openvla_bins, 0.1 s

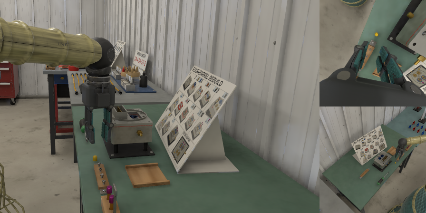R -178 80 885, -6 97 25, 88 -7 47, 33. Base. Camera 413, 6 -97 -26

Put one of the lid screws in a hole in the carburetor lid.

127 138 130 128 127 128 75 128 128 128
